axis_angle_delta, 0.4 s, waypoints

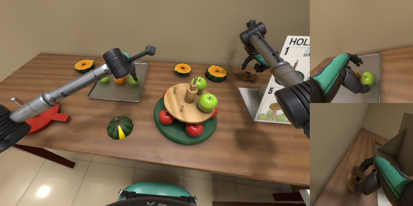R 690 -445 54, 25 -8 -96, -17 -98 4, 50, tips 15 14 125, 23 79 125, 7 79 125, -10 40 66, -21 39 59. L 576 139 93, 36 -11 -93, -85 -45 -27, 70, tips 15 -4 124, 24 -89 125, 6 -89 126, -10 -40 66, -21 -39 59. Base. Head 4 44. Camera 134 6 431, 62 5 -78, 7 -100 -1

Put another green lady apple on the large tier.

right position: 0.0 0.0 0.1; gripper: 5.0; thumb: 0.0 -0.1 0.0; index: 0.0 0.0 0.0; ring: 0.0 0.0 -0.1; little: 0.0 0.0 0.0
left position: 0.7 0.8 -0.4; rotation: -0.25 0.04 0.97 3.4; gripper: 7.0; thumb: 0.0 0.0 0.0; index: 0.0 0.0 0.0; middle: 0.0 0.0 0.0; ring: 0.0 -0.1 -0.1; little: 0.0 0.0 -0.1
base: 0.0 0.0 0.0
